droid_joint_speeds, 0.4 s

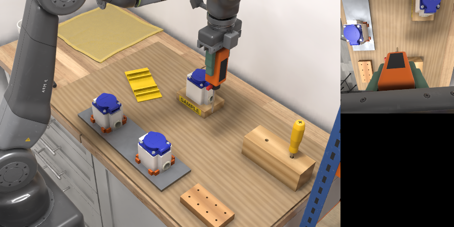R joints 10 32 61 0 87 -104, 586 -157 297, 0 0 -100, 100 7 0, 42. Torso joints 487. Base. Camera -133 -793 991, 49 56 -67, 75 -66 1

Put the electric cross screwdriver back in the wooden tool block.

[0.28, 0.45, -0.71, 0.00, 0.27, -0.21, 0.71, 0.000, 0.000, 0.000, 0.000]
